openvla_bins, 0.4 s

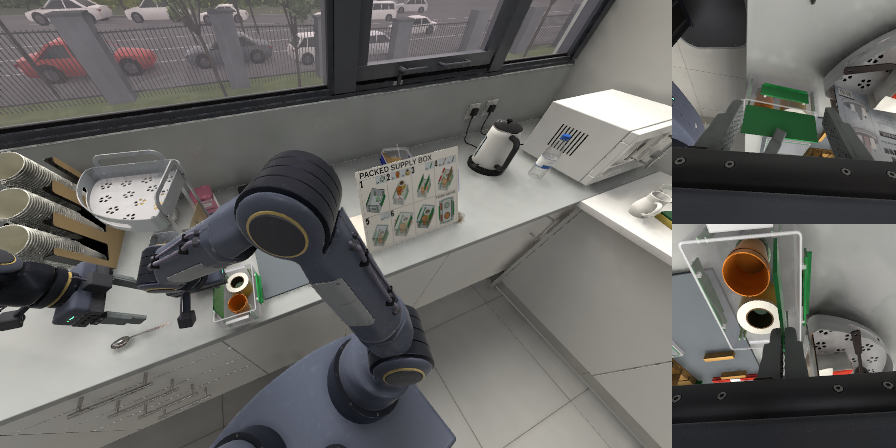R -324 162 598, -11 38 92, -95 25 -21, 2. L -450 176 512, 37 45 81, -48 -66 58, 80. Base. Head -35 49. Camera 696, 0 -66 -75

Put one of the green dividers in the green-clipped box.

128 135 133 131 128 129 1 128 128 128 128 128 128 185 128 128 128 128 128
